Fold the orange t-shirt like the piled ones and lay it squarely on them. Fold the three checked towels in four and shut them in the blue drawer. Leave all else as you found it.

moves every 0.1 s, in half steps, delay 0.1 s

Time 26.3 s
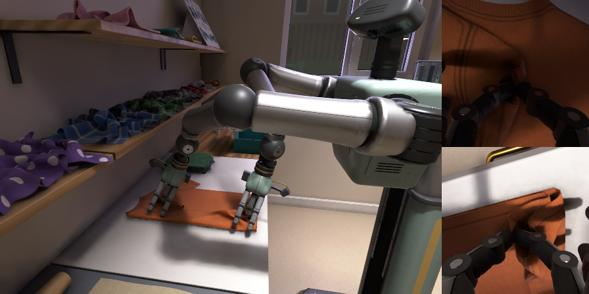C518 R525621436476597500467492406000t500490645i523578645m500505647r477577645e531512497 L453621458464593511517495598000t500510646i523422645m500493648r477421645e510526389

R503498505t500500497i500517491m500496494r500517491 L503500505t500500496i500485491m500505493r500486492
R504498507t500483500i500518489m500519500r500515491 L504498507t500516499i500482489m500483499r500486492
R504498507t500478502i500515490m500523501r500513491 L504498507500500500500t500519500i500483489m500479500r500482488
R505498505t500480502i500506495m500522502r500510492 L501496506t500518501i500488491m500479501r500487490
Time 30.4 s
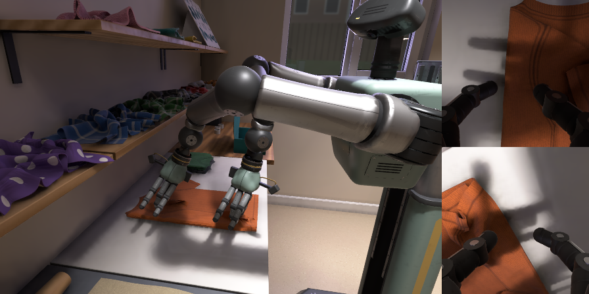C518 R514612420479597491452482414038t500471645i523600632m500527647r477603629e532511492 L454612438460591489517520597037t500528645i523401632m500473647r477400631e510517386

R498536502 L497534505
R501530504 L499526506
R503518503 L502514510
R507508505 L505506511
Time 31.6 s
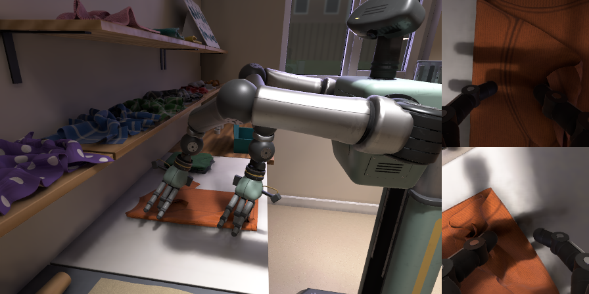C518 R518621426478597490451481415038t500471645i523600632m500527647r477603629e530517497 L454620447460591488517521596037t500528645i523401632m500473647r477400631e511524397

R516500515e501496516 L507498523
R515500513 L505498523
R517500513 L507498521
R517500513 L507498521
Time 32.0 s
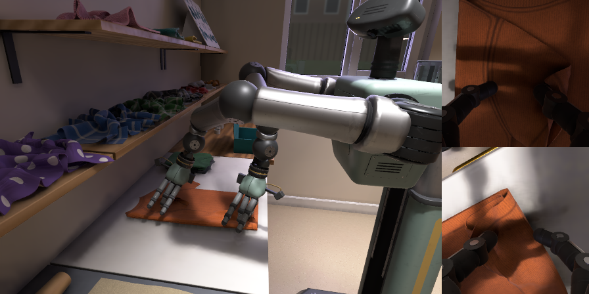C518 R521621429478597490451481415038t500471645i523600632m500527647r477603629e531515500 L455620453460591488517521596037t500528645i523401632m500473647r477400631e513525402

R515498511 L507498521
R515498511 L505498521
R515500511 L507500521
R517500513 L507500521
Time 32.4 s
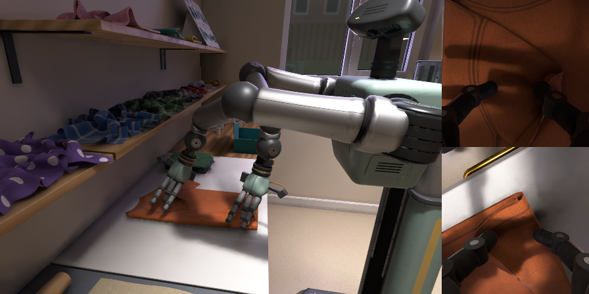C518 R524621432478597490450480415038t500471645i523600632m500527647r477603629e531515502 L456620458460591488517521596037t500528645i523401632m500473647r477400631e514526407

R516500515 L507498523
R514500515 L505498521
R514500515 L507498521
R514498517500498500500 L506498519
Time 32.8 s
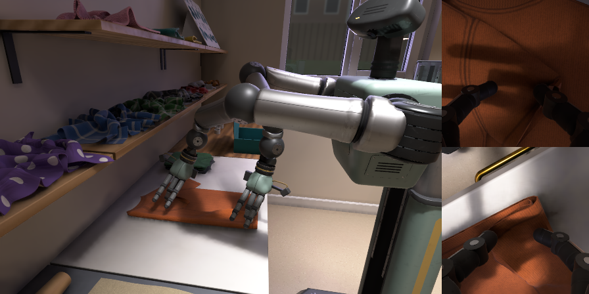C518 R527621435478597490450480415038t500471645i523600632m500527647r477603629e531515504 L457620463460591488517521596037t500528645i523401632m500473647r477400631e516527411

R513496520502496500500 L506496519502500502500
R513488522508490498500 L510488518507500503500
R513478524514482497500e508470500 L516478517511500502500
R512464528516480497500e513458501 L521466514513500501500
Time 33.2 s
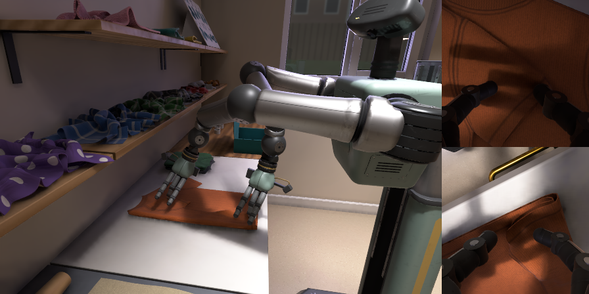C518 R530620440479597492454483413038t500471645i523600632m500527647r477603629e532514507 L458620467460591489517519597037t500528645i523401632m500473647r477400631e517528414

R513456530516480497500 L527456512513500501500
R511452532516482497500 L527452512513500501500
R511454532514484497500 L527456510513502501500
R508462525510486498500 L520464506509502502500
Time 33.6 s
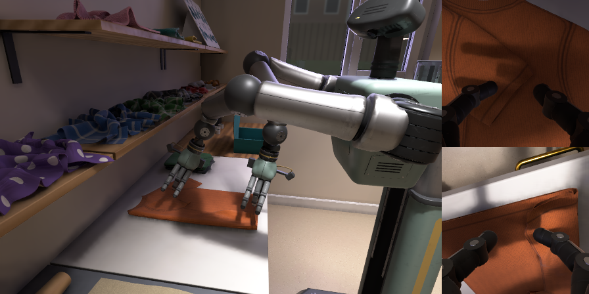C518 R532611447482598500467494406038t500471645i523600632m500527647r477603629e535504509 L463611471458591498517510598037t500528645i523401632m500473647r477400631e515521408

R506472517508490498500 L515474505506500501500
R504486507 L509486502
hold
R502498500
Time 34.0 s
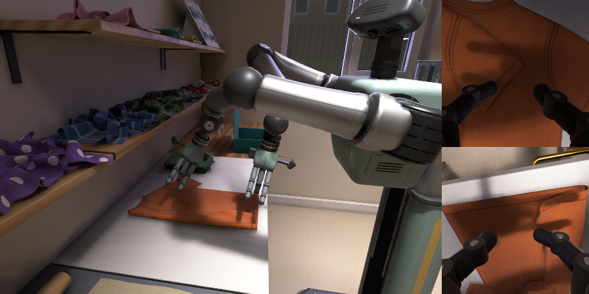C518 R533605451483599504474499403038t500471645i523600632m500527647r477603629e538499511 L466606472457590503517505598037t500528645i523401632m500473647r477400631e514518404

R502498500
L504498499
hold
R504498507t500503500i500503498m500496500 L501496496t500497500i500497497m500504500r500498498
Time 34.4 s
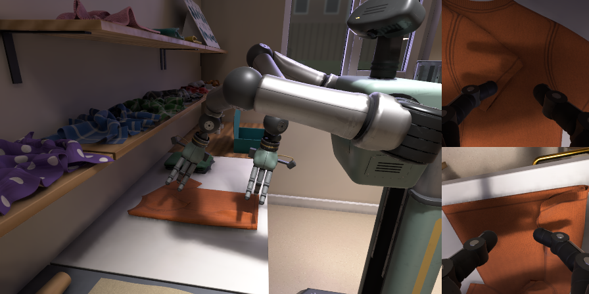C518 R533605451483599504474500403038t500471645i523600632m500527647r477603629e538499511 L466606472458591502517505598037t500528645i523401632m500473647r477400631e514518404

R505494521500498502500t500505500m500495500 L500494492t500496500m500505500
R507490539t500505500m500495500 L503492487502502498500e497490486
R506488556500496502500t500503499m500495498 L506488482501504496500t500500501m500501499
R505488571500496502500t500510497i500496503m500485495r500497502e537490574 L509486477501504496500t500494499i500497497m500510497r500498498
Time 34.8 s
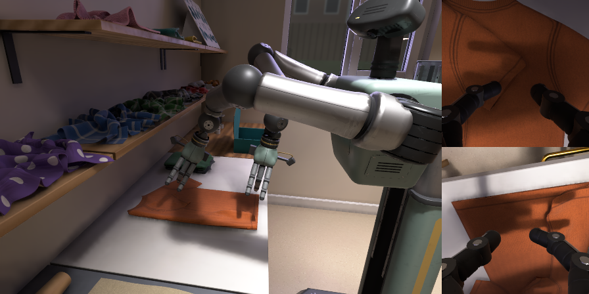C518 R534604458482598504475500403029t500476645i523602630m500522647r477603629e540499516 L466605470459591503518504598030t500525645i523402633m500478647r477400632e514516402

R503486577500496502500t500501500i500501500m500499500r500499500 L513486475501504494500t500499500i500496496m500501500r500497497
R496486577502496502500t500505499i500498501m500494499r500499501 L519486475503506493500t500498499m500501500
R492488575502494502500t500497501i500502498m500507502r500502498 L523486476503506495500t500500501m500496502
R489490570m500506502 L528488478501504496500m500498501
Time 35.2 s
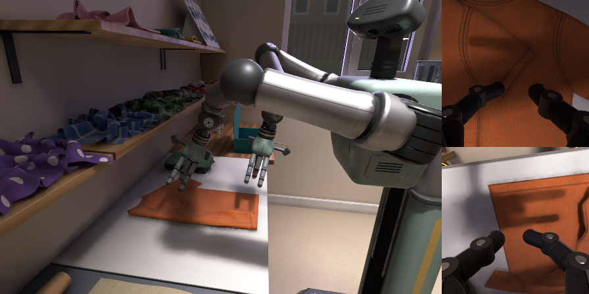C518 R533602474481598504479500402017t500480644i523600631m500515645r477602630e549497533 L470602465463593506522502597024t500523644i523402633m500481646r477401632e513513394

R487492562500496502500t500497501 L531492483501504494500
R480494560501496504500r500504497 L536494486501506494500
R476496557503496503500m500501500r500504496e540510544 L538496488500508492500
R469500554503498505500i500501500e535510537 L547498490498512492500
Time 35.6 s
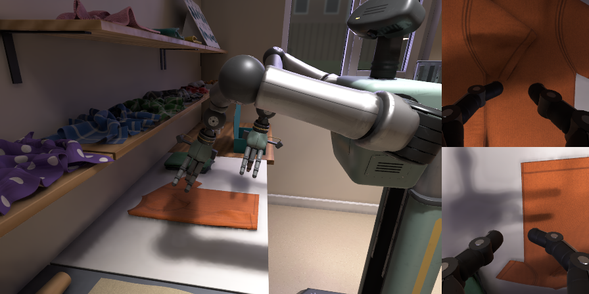C518 R529600489479598503482499402026t500478645i523602629m500521647r477600632e560500549 L477601462467594508526501596026t500523645i523402633m500479647r477401632e512512388

R458500550502500508500r500504497 L557498490498514492500
R448502550502500508500 L567498489496514491500
R441504550502500508500r500503497 L572498490496514491500
R435504547502500508500r500501499 L576498492496514491500e508474498
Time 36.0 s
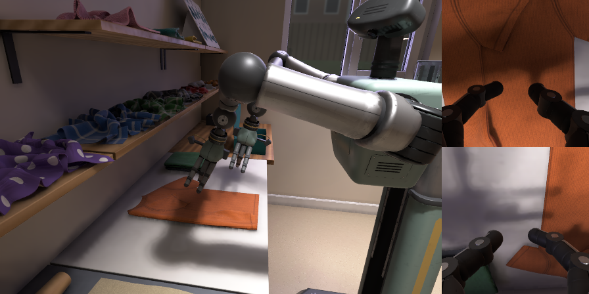C518 R519601500475597504483499401026t500477645i523603629m500521647r477602629e567503557 L490601460473596509536501593026t500523645i523402633m500479647r477401632e512510385

R431504540502500508500 L576498492498514490500e511468502
R429506530502500508500 L574498494496516491500
R430508517502500508500e479504486 L567500500496516493500
R430510509502500508500e471504480 L566504510496516493500
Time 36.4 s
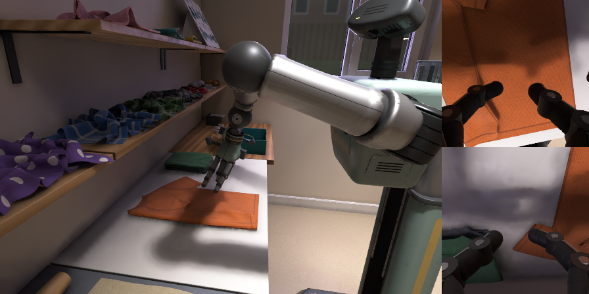C518 R503603509470595504483499401026t500477645i523603629m500521647r477603629e567508559 L506601460481598509547501589026t500523645i523402633m500479647r477401632e513506384

R432510507502502508500 L564508521497514495500
R429516505502500510500 L567514534499516494500
R429518503502500510500 L565520543499516494500
R431520501502500508500 L561524544497516495500
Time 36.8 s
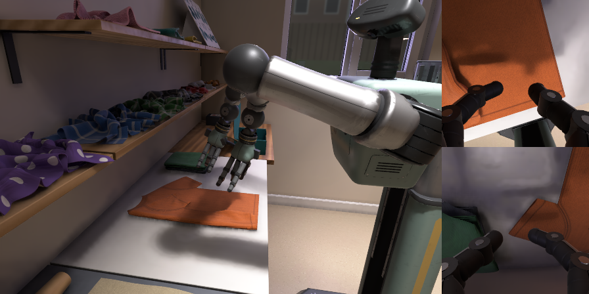C518 R487606510464593506483500401026t500477645i523603629m500521647r477603629e561509555 L520603466486599510557500582026t500523645i523402633m500479647r477401632e514506391

R431522501502500508500 L556526539497514497500
R434524500502500508500e465516471 L550530532500510498500
R442524496 L542534524500506498500
R454520494 L532534515
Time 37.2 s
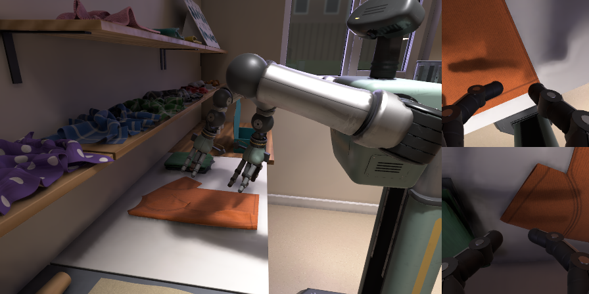C518 R472612511460591507483500401026t500477645i523603629m500521647r477603629e554513549 L531610475489599509564500577026t500523645i523402633m500479647r477401632e516510404

R466516495 L523530509
R479510496 L513518505
L507506503
hold
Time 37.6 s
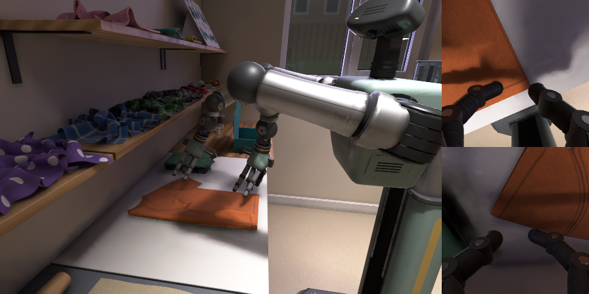C518 R465616511460591507483500401026t500477645i523603629m500521647r477603629e549517544 L535616477490599508564500577026t500523645i523402633m500479647r477401632e517515409

hold
hold
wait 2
L501500496
hold
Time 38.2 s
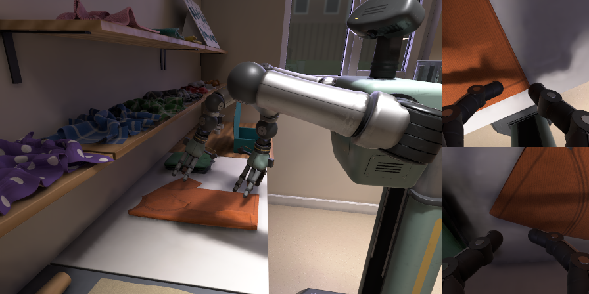C518 R465615510460591507483500401026t500477645i523603629m500521647r477603629e549517544 L535616477490599509564500577026t500523645i523402633m500479647r477401632e517515409

hold
L500498498
hold
R502498498
R500504498500500498500 L503504495
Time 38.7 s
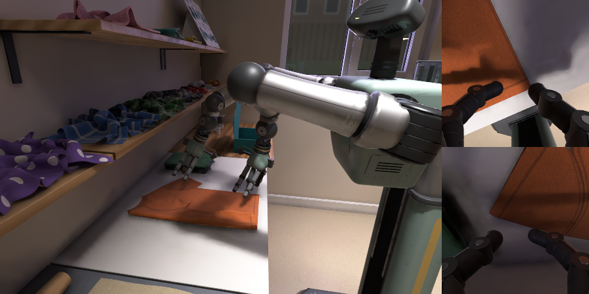C518 R465615510460591507483500401026t500477645i523603629m500521647r477603629e549517544 L535616477490599509564500577026t500523645i523402633m500479647r477401632e517515409

R500512500 L505510493
R501518504499500496500 L504516491
R500522508499500496500 L504520491
R499522506499500496500 L502520491
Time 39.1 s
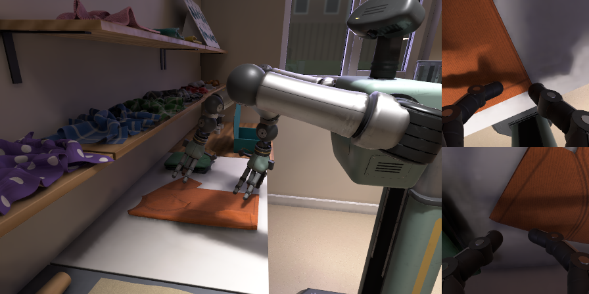C518 R465618511461592507483500401026t500477645i523603629m500521647r477603629e548518544 L535618476490599509564500577026t500523645i523402633m500479647r477401632e517516409

R500520502499500494500 L503518493
R500514500 L503516495
R502510500 L502512498
R502506498 L502506500
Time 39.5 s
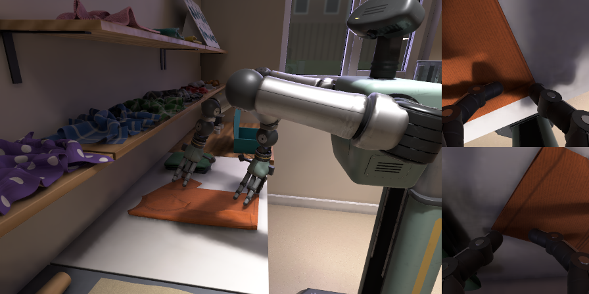C518 R465623512465593506483500401026t500477645i523603629m500521647r477603629e546521543 L535623475490599509564500577026t500523645i523402633m500479647r477401632e516519409

R502504498 L502504500
hold
L502502498
Lt500500499
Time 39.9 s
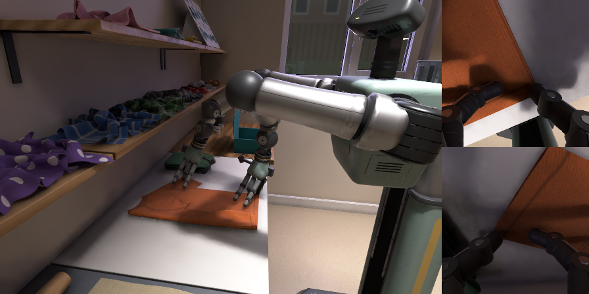C518 R465624512465593506483500401026t500477645i523603629m500521647r477603629e546522543 L535624475489599509564500577026t500523645i523402633m500480646r477401632e516520409

hold
Lm500499501
R502498498
hold
R502500498 Lm500498501
hold
R502500500 L502504498
R502500500
hold
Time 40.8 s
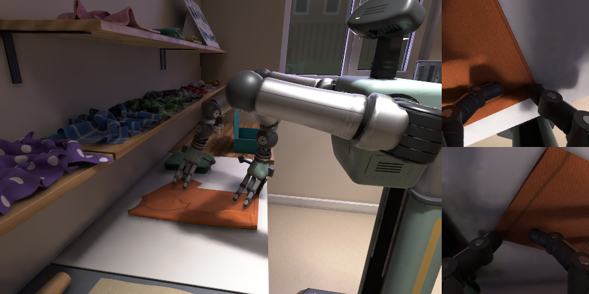C518 R465625512465593506483500401026t500477645i523603629m500521647r477603629e546522543 L535624475489599508564500577026t500523644i523402633m500480646r477401632e516520409

R502500498 Lm500497501
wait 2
R501498496t500501500m500498500 L501504496m500499501
R501498494t500504500m500495500 L501504494t500496501m500503501
R501498494 L499504494m500503501
R499498494t500504500m500495500 L499504494t500496500m500503501
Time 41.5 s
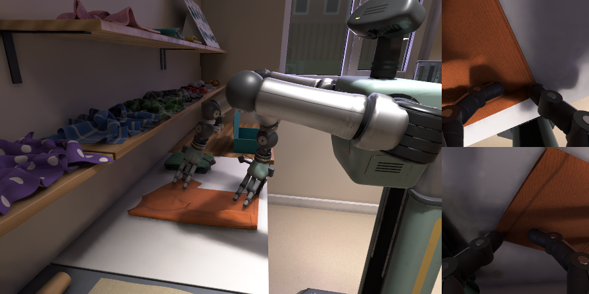C518 R465625512465593506483500401024t500478645i523603629m500519647r477603629e546522543 L535624475489599509564500577024t500522645i523402633m500481646r477401632e516520409

R501500494t500504500m500495500 L498504492t500495500m500504501
R501500494t500504500m500495500 L498504492t500495500m500504501
R500498492t500504500m500495500 L498504492t500495500m500504501
Rt500504501m500495500 L499504494t500495500m500504501
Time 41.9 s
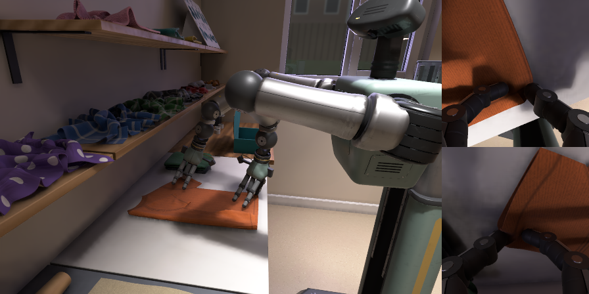C518 R465625511465593506483500401014t500483644i523603629m500514647r477603629e546522542 L534624474489599509564500577014t500518645i523402633m500486646r477401632e516520408

R501498494t500504501m500495500 L499504494t500495500m500504501
R501498494t500504500m500495500 L499504494t500495500m500504501
Rt500505500m500494500 Lt500495500m500504500
R500500498t500506500m500494500 L501504496t500495500m500504500
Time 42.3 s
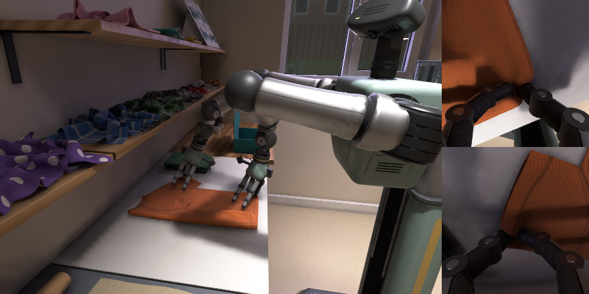C518 R465625510465593506483500401004t500487645i523603629m500508647r477603629e545522541 L534624473489599509564500577004t500513645i523402633m500491646r477401632e515520407

Rm500494500 Lt500495500m500504501
Rt500502499m500497498 Lt500494499m500505500
Rt500515493i500498501m500477488r500497503 Lt500493499m500500499
Rt500527485i500496504m500461473r500494505 Lt500491496m500511495r500497497
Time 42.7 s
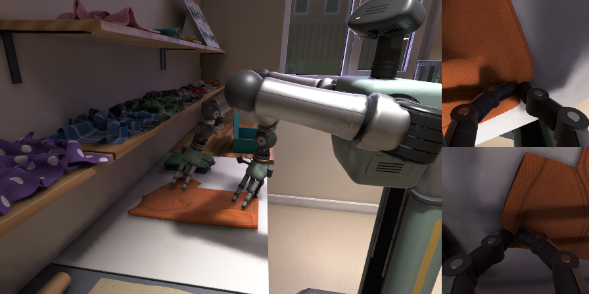C518 R464625509464593506483500401000t500489646i523603629m500507648r477603629e545522541 L534623473489599509564500577000t500510646i523402633m500493647r477401632e515520407

Rt500534477i500494505m500452459r500494505 Lt500479489i500498498m500529483r500499499
Ri500494505r500494505 Lt500470480i500501501m500543467r500502502
R502498498i500494505r500494505 Lt500467477i500504503m500547462r500505504
R501494496500500502500i500494505m500452460r500494505 L501502496500498500500i500505503r500506504
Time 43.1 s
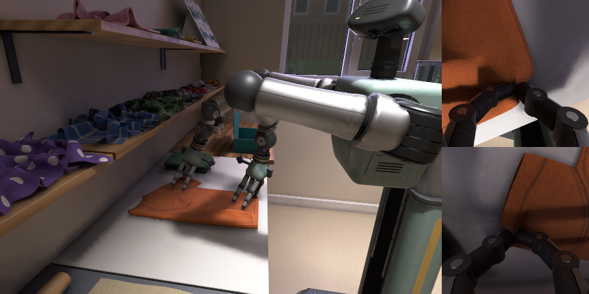C518 R464625510465593506483500401000t500490645i523596635m500507647r477596635e545522541 L534624473490599509564500577000t500509645i523404635m500492647r477403634e515520407

R501488494i500493505r500494504 L501498496500496502500i500505503r500506504
R500478492501500504500i500495503e499486496 L501492496500492502500i500507504r500505504
R502470489501500506500i500497502r500497502 L501488496500490502500i500507504r500507504
R501468485502500508500i500496502r500495503 L501484496502490502500t500472482i500507504m500541470
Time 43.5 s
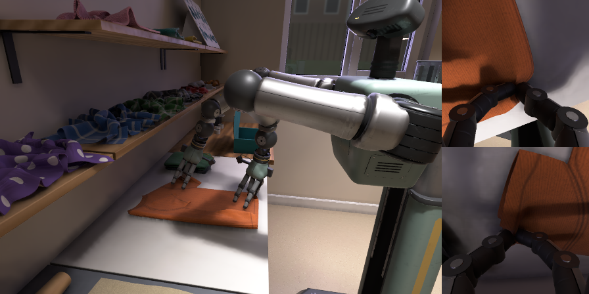C518 R464622508462593506483500401000t500490645i523589640m500507647r477589640e545521541 L533623472488599509561500579000t500509645i523412640m500493647r477410639e515519407

R500470484502500508500i500496503 L501484496503490503500t500477486i500507504m500535478r500506504
R498470482502500508500r500497502 L501484494503488503500t500483491i500507504m500527486r500507503
R500472480501500506500r500498501 L501486494502488502500i500507503m500526486r500504502
R499476478501500504500i500502498 L501488494500488502500i500504502r500499499
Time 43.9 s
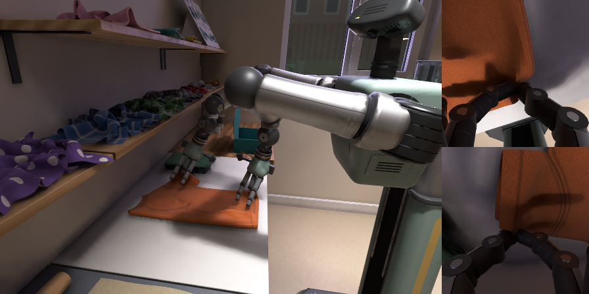C518 R464616505457590507483500401000t500490645i523586642m500507647r477585642e546518542 L533620472486599509554500584000t500509646i523420644m500493647r477419644e515518406

R497476476501500504500 L501490494500488502500r500501500
R497476476501500504500r500499500 L503490493500488502500r500501500
R498478474501500504500r500498501 L500490492500488502500r500502501
R498480472501500504500r500498501 L500492492500488502500r500502501
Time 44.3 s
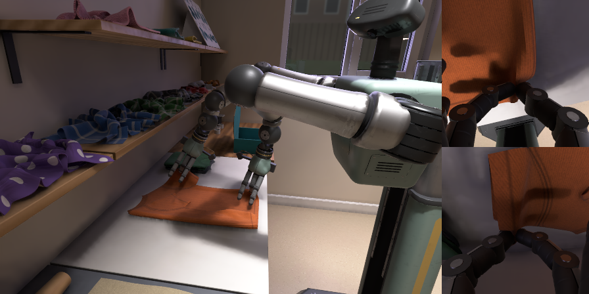C518 R463611500455589507483499401000t500490645i523584643m500507647r477583643e546515540 L533617471483598508546501589000t500509646i523423646m500493647r477420644e516516406

R497480470501500504500r500497501 L500492492502488502500
R497482468501500504500e489486476 L500492492502488502500
R497482468503500503500r500498501e489488476 L500492490500488502500i500500499
R495482466501500504500r500498501e486494474 L500492490500488502500e505484503
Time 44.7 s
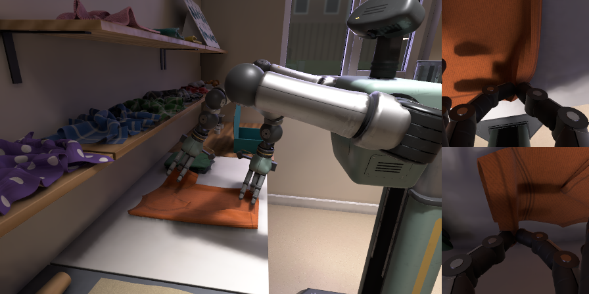C518 R462607494452587508483500401000t500490645i523583643m500507647r477580644e544513537 L533616469481598508537500593000t500509646i523423646m500493647r477422645e516516406

R495486466501500504500 L502494491500488502500e507478505
R497488468 L502496491500488502500i500499500e507482505
R497490470500500502500 L500498492500490502500e504484501
R496492474r500499500 L500498492500492502500e502490500
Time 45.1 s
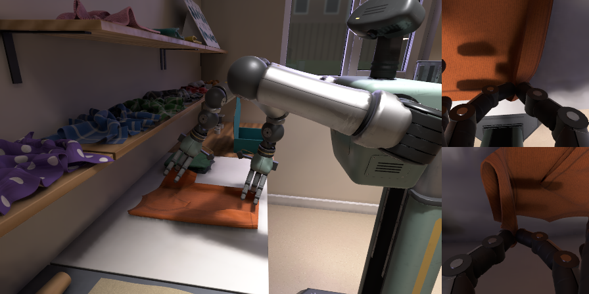C518 R461604487450586508483500401000t500490645i523583643m500507647r477578645e542511532 L533615467479598506529500596000t500509646i523422645m500493647r477422645e517512407

R498494480500500502500 L501498494500494502500e500498498
Le500500500
hold
R502498500
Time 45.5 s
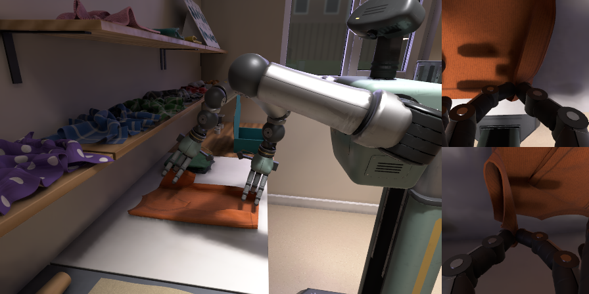C518 R460603484449586508483500401000t500490645i523583643m500507647r477577645e540511529 L532615467478597505526500597000t500509646i523422645m500493647r477422645e518510407

hold
hold
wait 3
R501500494 L501498496
R501500485 L501498494502498500500
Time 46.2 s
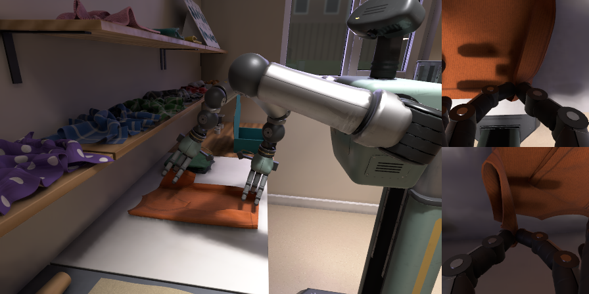C518 R460603484449586508483500401000t500490645i523583643m500507647r477577645e540511529 L532615467478597505526501597000t500509646i523422645m500493647r477422645e518510407

R499502478 L500500490502494502500
R496504474 L501500487500494502500
R496506470500500498500 L501500487500494502500
R497506468 L499500486500492502500
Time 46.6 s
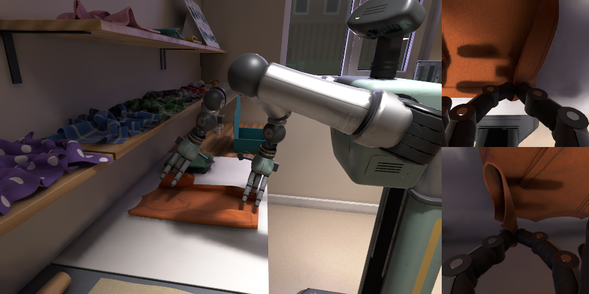C518 R459605480450586508483500401000t500490645i523583643m500507647r477577645e539512526 L532615465477597505522500597000t500509646i523422645m500493647r477422645e517510406

R497508466500500498500 L499502486500492502500
R497510466 L501502485500492502500
R497512468500500498500 L501502485500492502500e502494500
R497512470500500498500 L499502486500492502500e504486499
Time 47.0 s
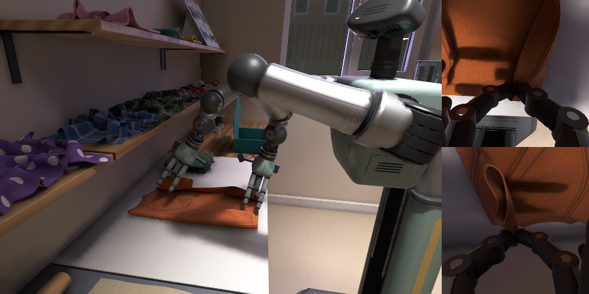C518 R458607473451587508483500401000t500490645i523583643m500507647r477577645e536514520 L532616462476597504516500599000t500509646i523422645m500493647r477422645e517511406

R496512470500500498500 L499502488500492502500e504486501
R496512470497500497500 L501502487500492500500e504488501
R496514472495500495500 L501502485500494500500
R496514474493500495500 L501504485500494500500
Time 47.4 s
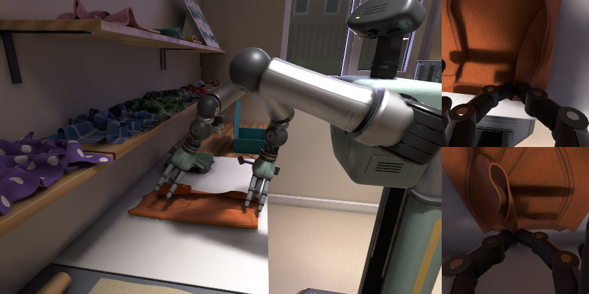C518 R457610466453588507483499401000t500490645i523583643m500507647r477577645e533516514 L531616459474597503510500599000t500509646i523422645m500493647r477422645e518507406

R496516474493500495500 L499506488500494500500
R498518474493500495500 L499508488500494500500
R498516474493498497500 L499506488500494500500
R497514478493498497500 L502506489500494500500
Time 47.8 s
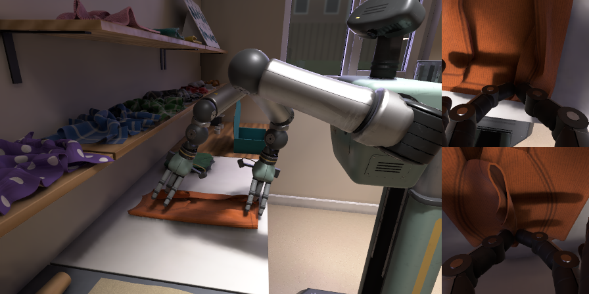C518 R456614461457590502483494402000t500490645i523583643m500507648r477577645e532520511 L531618456474597502506500600000t500509646i523422645m500493647r477422645e517508405

R499512484495500497500 L502504491
R500508490496500499500 L501502494500498500500
R501504494498500498500
L502500500
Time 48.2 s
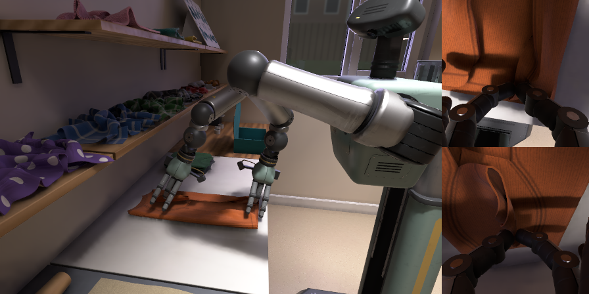C518 R455617457458591499483491402000t500490645i523583643m500507648r477577645e531523509 L531619455474597501503500600000t500509646i523422645m500493647r477422645e517509404

hold
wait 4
R502498502
hold
hold
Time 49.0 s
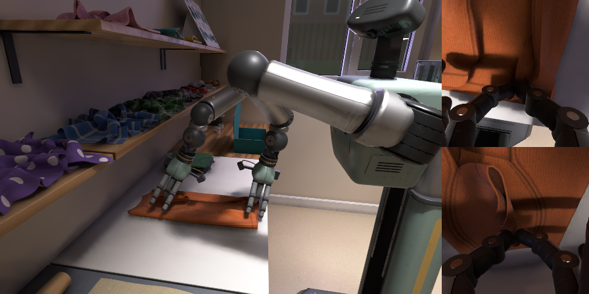C518 R455617458459591499483491402000t500490645i523583643m500507648r477577645e531523509 L531619455474597501503500600000t500509646i523422645m500493647r477422645e517509404

hold
R502500498 L504500499498500500500
R501502496498500500500 L503502497494500501500
R501506496496500499500 L501504496492500502500
R501506496495500497500 L501504494490498500500
